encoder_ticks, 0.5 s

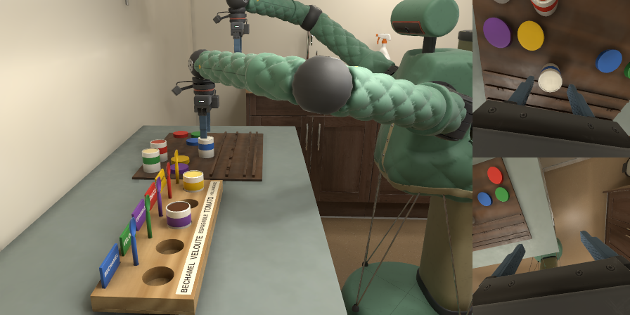R joints 133 46 -109 103 -60 97 -127, 703 -232 294, 0 0 -100, 0 -100 0, 110. L joints 110 42 -102 101 104 -89 58, 782 178 92, 1 0 -100, 0 -100 0, 66. Torso joints 476. Base. Camera 595 1368 429, 7 -94 -34, -100 -7 -1
3559,2574,813,3215,1370,3150,608,110,3302,2529,890,3201,3233,1038,2703,66,476,0,0,2048

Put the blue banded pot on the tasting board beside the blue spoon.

3559,2574,813,3215,1370,3150,608,110,3301,2531,890,3203,3232,1038,2702,66,476,0,0,2048
